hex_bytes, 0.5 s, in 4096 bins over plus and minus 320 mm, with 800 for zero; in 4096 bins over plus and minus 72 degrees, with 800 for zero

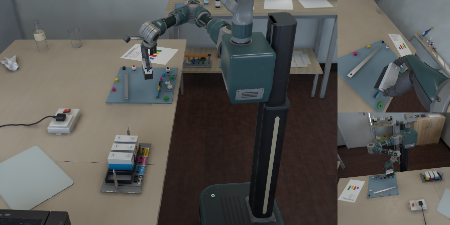R -146 832 1624, 0 100 1, -18 -1 98, 85, tips 15 -2 125, 23 99 126, 7 98 125, -10 42 57, -22 41 52. Base. Camera 1768, -3 57 82, 100 5 0

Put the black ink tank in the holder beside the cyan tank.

92C4B97C68087FB62144F8008008008008008008008008007FF8077FA800800800800800800
